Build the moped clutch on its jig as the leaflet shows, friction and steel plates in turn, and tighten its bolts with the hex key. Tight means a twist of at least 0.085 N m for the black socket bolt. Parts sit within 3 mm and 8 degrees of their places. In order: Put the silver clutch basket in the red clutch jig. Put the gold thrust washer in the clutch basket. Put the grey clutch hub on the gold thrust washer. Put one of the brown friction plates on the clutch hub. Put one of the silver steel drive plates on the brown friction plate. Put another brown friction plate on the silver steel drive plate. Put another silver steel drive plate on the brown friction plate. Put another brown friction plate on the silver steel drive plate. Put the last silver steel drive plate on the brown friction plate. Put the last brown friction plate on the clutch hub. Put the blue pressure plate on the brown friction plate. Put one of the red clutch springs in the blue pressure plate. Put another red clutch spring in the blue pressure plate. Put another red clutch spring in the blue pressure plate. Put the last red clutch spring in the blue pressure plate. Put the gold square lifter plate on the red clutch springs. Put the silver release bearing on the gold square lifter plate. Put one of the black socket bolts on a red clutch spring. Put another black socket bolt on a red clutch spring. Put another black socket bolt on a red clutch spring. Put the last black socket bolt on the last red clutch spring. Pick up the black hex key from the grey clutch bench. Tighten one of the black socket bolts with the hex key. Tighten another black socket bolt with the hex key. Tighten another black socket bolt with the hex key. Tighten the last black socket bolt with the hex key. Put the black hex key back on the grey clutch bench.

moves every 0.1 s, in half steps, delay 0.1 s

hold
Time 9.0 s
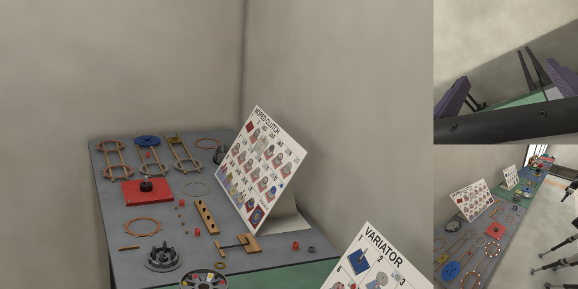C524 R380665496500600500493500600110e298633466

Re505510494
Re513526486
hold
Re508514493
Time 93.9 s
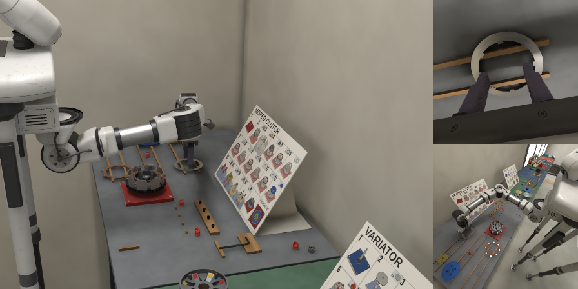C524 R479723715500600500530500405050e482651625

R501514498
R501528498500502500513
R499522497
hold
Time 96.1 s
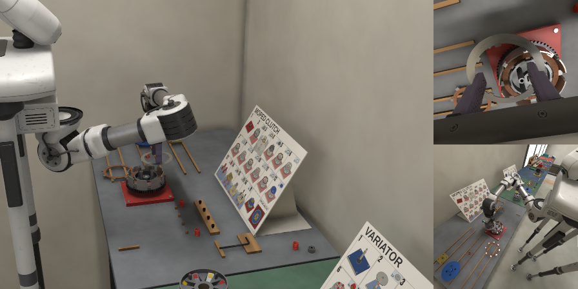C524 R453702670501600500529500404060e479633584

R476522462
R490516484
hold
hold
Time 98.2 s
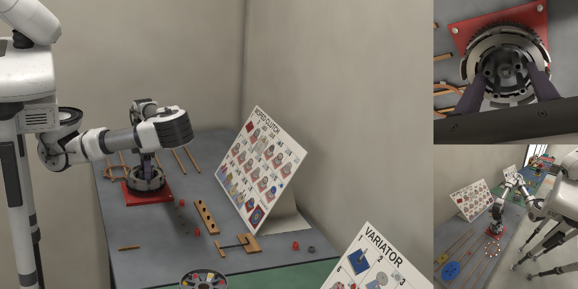C524 R446712660500600500529500404060e478636577

hold
R500500500500500500490
R500500500500500500490
R500500500500500500490
hold
R500500500500500500503
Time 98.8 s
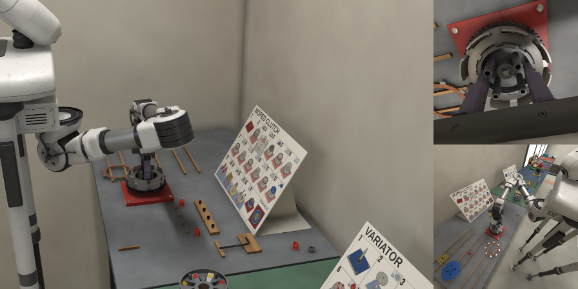C524 R446712660500600500529500404050e478636577

hold
hold
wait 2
R500482500
R497462501
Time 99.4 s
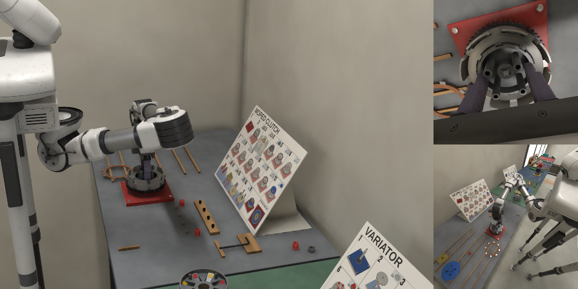C524 R446712660500600500529500404053e478636577

R492452507e496488503
R484456519500500500504e505500522
R465472545e515498562
R443490568e526510603
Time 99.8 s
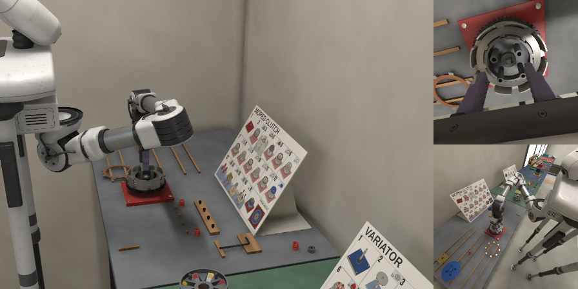C524 R445703662500600500529500404053e478634578

R431508580e528524628
R427524585e518522635
R429536584
R434546579
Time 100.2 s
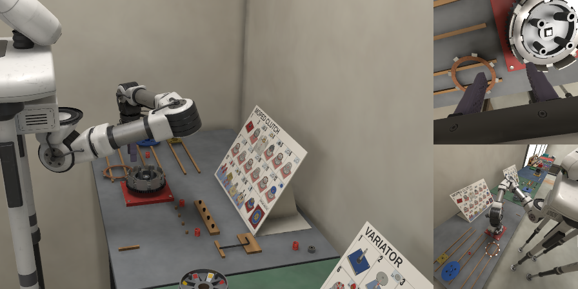C524 R431704678500600499529499404057e482637604

R442562566
R455570552
R473562534
R486544515
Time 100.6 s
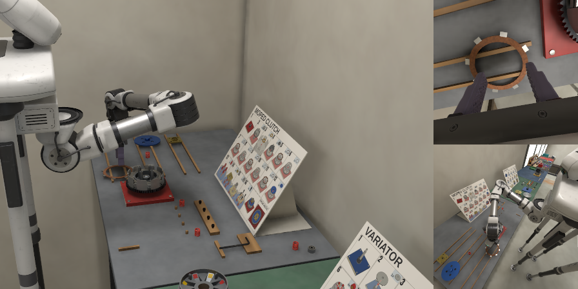C524 R418716692500600499529499404057e479641628

R496522505
R500508500
hold
hold
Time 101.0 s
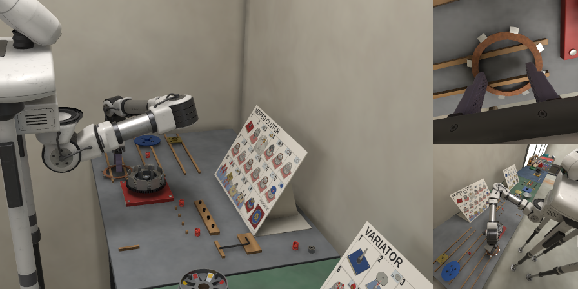C524 R416722695500600500529500404057e479644632

R501508498
R501518498
R501522498
R500520500502500501513
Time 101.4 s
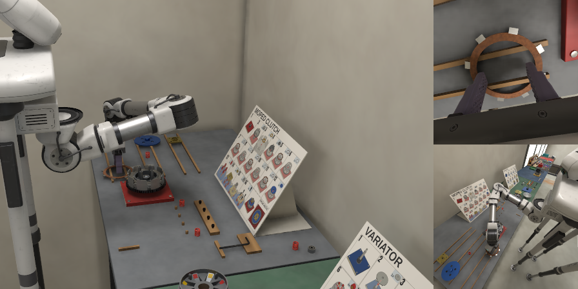C524 R416724694500600500529500404057e479645632

R498512499
R500504500500500500500
R500500500
hold
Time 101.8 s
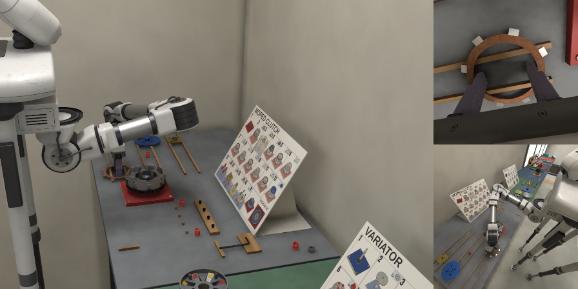C524 R416727694500600500529500404066e479646632

hold
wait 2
R501478498
R504454495
R518428482500496500500
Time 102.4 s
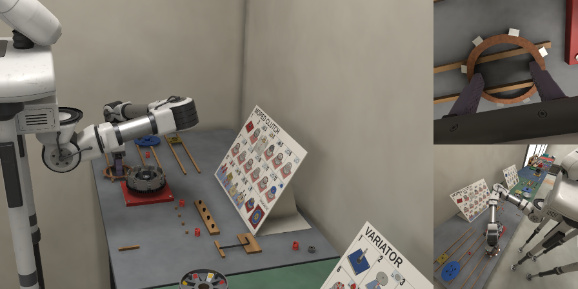C524 R416725694500600500529500404067e479646632

R532412466500490500500
R548414445500482500500e512472404
R561428427500474500500e514490383
R573450415500468500500
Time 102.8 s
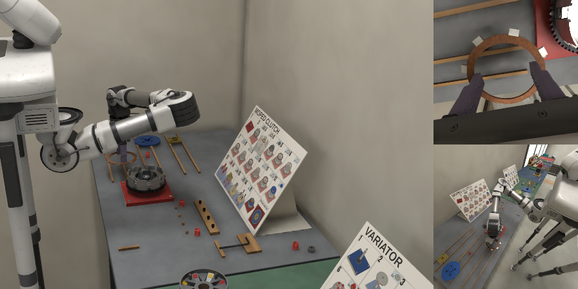C524 R423708687500600501536500407067e481638618

R578468411498464499500
R575488412497466501500
R570504418497472501500
R550520442500484500500e489538417
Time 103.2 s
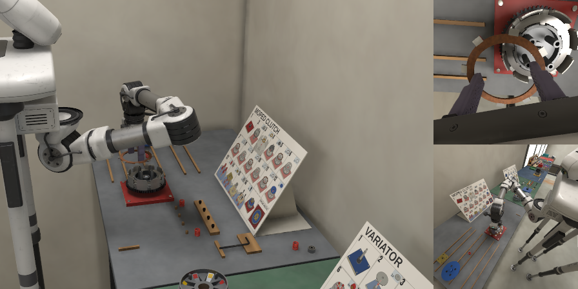C524 R439701669500600500558500418067e482640589

R529528467
R510520487
R502508496498500499500
hold
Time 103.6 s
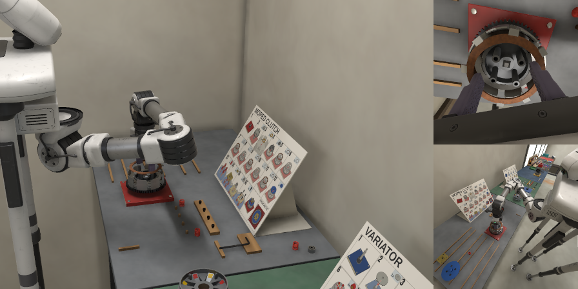C524 R446705661500600501564501423067e480647576

hold
hold
R502502501
R503504499
R501506498502500501500
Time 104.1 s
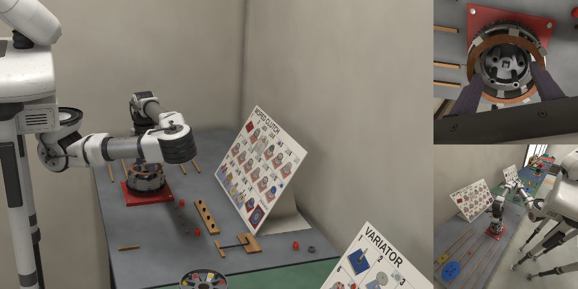C524 R447706660500600500564500423067e480646576

R500508500
R500510500
R500512500
R500512500
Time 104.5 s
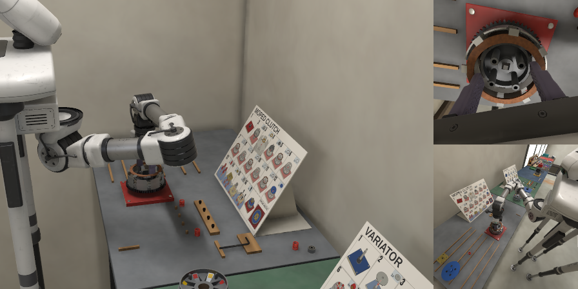C524 R447707660500600501564501423067e480648575

R500510500
R500506500
R500504500
R500504500
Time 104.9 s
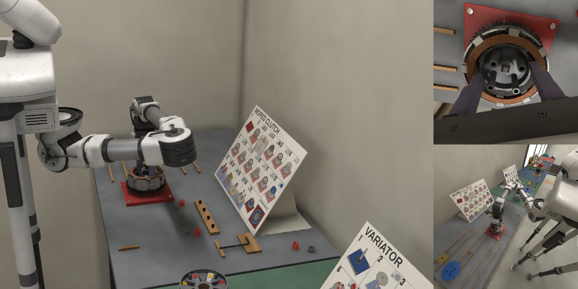C524 R447709660500600501564501423067e481648576

R500504500
R500504500
R500506500
R500506500
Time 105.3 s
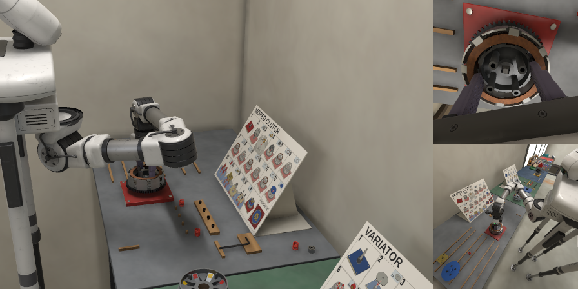C524 R447710660500600501564501423067e481649576

R500508500
R500506500
R500504500
hold
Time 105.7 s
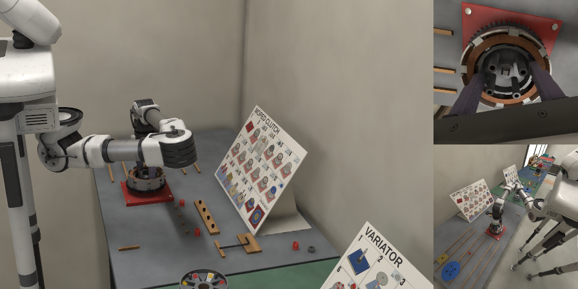C524 R447712660500600501564501423067e481649576

hold
hold
R500500500500500500493
hold
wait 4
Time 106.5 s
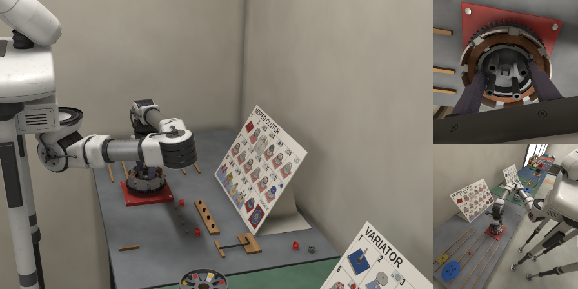C524 R447712660500600501564501423060e481650576

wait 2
R500480500
R499462502
R498456514500502500500
R497462534500504500475
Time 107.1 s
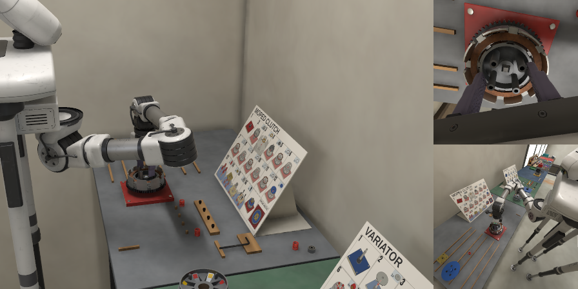C524 R447708660500600501564501423060e481648576

R494474568500508500500
R489486597498514499500
R488496614498518499500e513484626
R487502620500520500500e505492624
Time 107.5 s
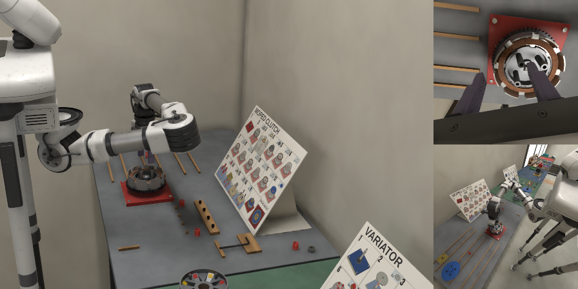C524 R445702674500600500559500419058e483642591

R487506620503522499500e494496624
R486508622501522498500e487498620
R488512623501520498500e481508619
R488514623501518498500
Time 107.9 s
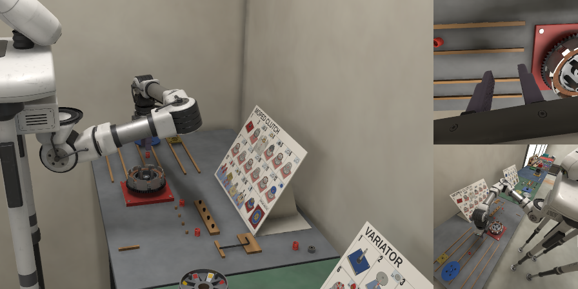C524 R442703699500600499545500411035e482641618

R487516620502516501500
R487518620502514501500
R489522621501512498500
R489524621501510498500
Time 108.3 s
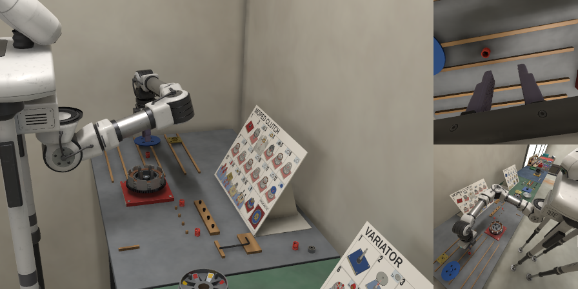C524 R438705725499600499534499406035e474644642

R488526618
R489532617
R491538611
R492544600
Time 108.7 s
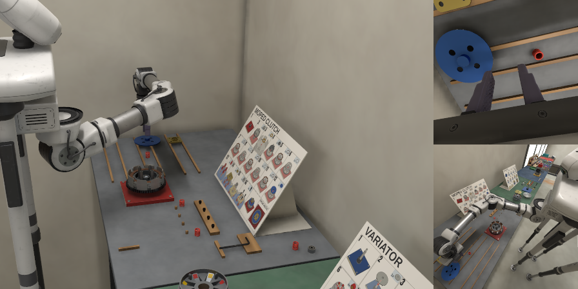C524 R435711751499600499530499405035e460650664

R495542571
R498538541
R502522519
R502508505
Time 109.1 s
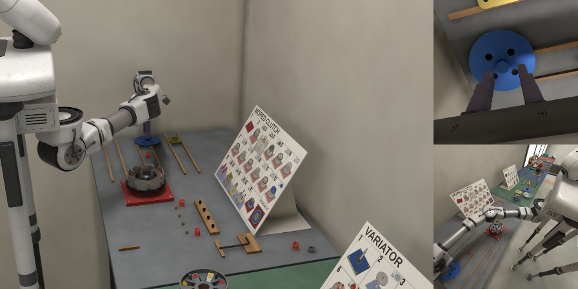C524 R433719767500600499530499405035e446657678

hold
hold
R500510500500502500500
R500520500
